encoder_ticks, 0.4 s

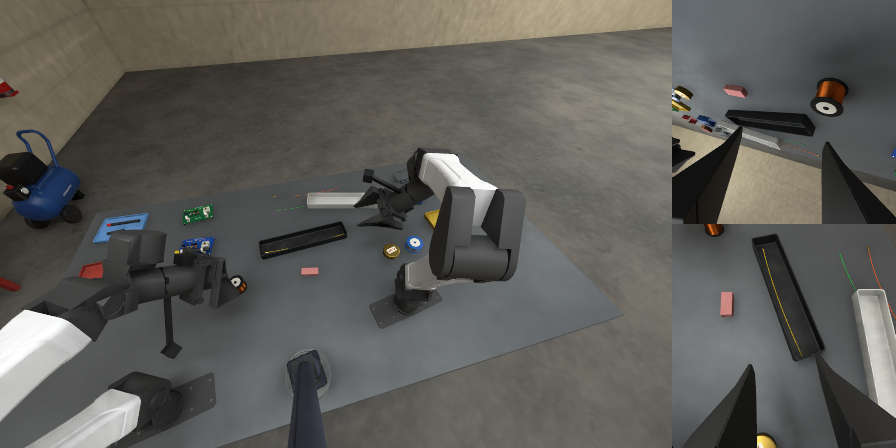R joints -28 -19 129 69 49 74, 282 -253 155, 32 57 -75, 94 -26 21, 57. L joints 34 -37 139 37 71 0, 223 125 115, 33 -61 -72, 70 67 -24, 75. Camera -90 -29 640, 58 -24 -78, -38 -92 0
1735,1827,3513,2835,2604,2890,57,2433,1625,3633,2472,2860,2047,75

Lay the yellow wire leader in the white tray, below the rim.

1920,1931,3422,2797,2696,2689,40,2433,1625,3633,2472,2860,2047,75
